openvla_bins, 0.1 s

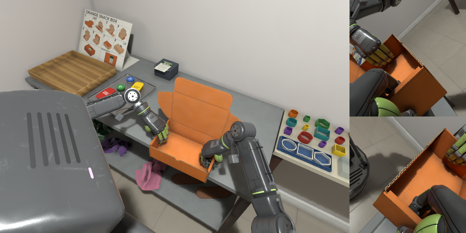R 150 200 794, 14 77 62, -94 -9 33, 3, tips 19 40 122, 20 59 124, 4 58 122, -12 55 120, -27 60 109. L -76 106 865, 11 76 65, -81 -31 50, 3, tips 16 -41 122, 19 -60 125, 4 -59 124, -12 -57 121, -28 -58 109. Base. Camera 1564, 6 -71 -70

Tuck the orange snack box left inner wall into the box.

135 127 129 129 129 131 0 128 128 128 128 128 128 128 128 128 128 128 128 128 128 128 135 126 131 130 127 133 0 128 128 128 128 128 128 128 128 128 128 128 128 128 128 128 128 128 128
